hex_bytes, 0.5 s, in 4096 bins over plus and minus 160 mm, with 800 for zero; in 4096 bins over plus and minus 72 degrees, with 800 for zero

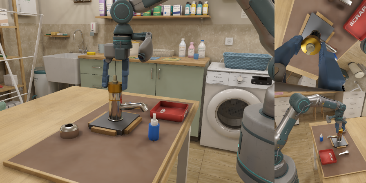R -51 194 776, 0 100 -1, 99 0 -11, 52. Camera 354, 0 26 96, 100 -1 0

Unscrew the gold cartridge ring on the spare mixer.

8EA7A27E78057F92E388B
